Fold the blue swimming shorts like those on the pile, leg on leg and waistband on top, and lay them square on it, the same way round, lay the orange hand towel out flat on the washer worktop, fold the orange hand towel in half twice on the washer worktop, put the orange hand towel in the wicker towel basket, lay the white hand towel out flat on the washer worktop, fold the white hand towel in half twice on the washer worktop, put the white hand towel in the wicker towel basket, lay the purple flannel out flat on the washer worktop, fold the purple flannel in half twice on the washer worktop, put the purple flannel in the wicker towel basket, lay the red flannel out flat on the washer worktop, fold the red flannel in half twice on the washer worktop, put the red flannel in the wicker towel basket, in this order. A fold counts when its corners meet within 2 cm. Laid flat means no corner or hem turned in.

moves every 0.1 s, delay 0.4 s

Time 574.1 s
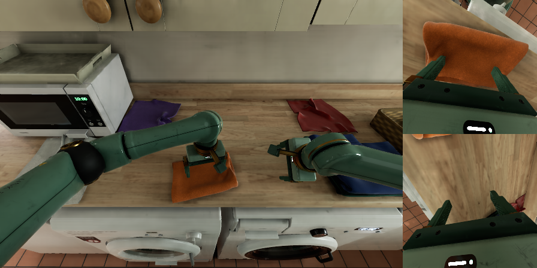C546 R562611330499585552499448585090e625557266 L499626327500600500403500476108e433571299 E500546

L498509499
hold
hold
hold
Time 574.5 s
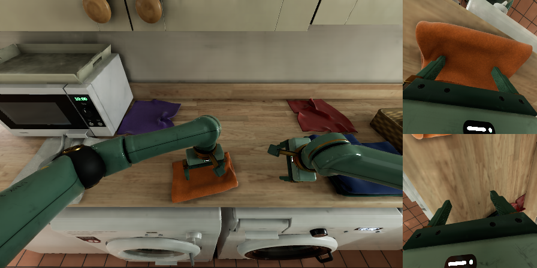C546 R562611330499585552499448585090e625557266 L498630327500600500403500476108e432573298 E500546

hold
L500501500
hold
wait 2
L500501499
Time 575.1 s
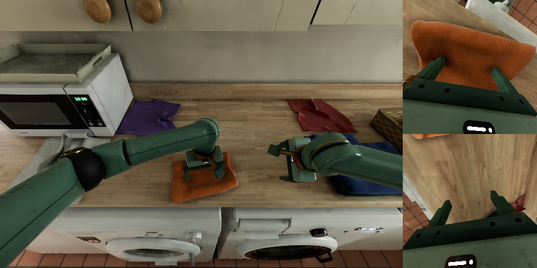C546 R562611330499585552499448585090e625557266 L498631327500600500403500476108e432574297 E500546

hold
L500501500500498500500
L500500500500495500500
L500500500500492500500
L500501500500489500500
L501501501500487500500
L501500501500487500500
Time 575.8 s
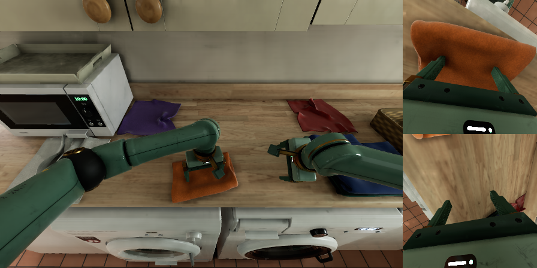C546 R562611330499585552499448585090e625557266 L498632327500600500403500475108e432574297 E500546

L501500500500487500500
L501501500500487500500
L501501500500487500500
L501500499500487500500
